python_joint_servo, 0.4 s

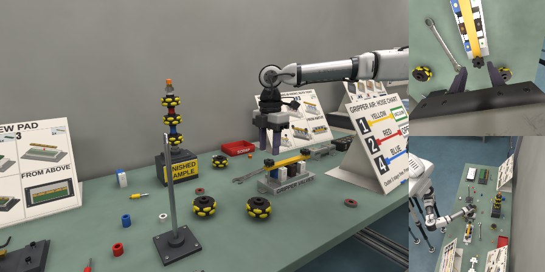R joints 58 103 -88 115 -78 87 133, 679 2 994, 0 0 -100, -97 -23 0, 46. Torso joints 673. Base. Camera 82 354 1238, 93 -22 -28, -25 -97 -5
arm.servo_j([1.017, 1.790, -1.536, 2.015, -1.360, 1.512, 2.329])
arm.gripper.move(0.046)
torso.move(0.673)
base.move(0.000, 0.000, 0.000)

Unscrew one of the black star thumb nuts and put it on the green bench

arm.servo_j([1.020, 1.732, -1.607, 2.052, -1.456, 1.461, 2.366])
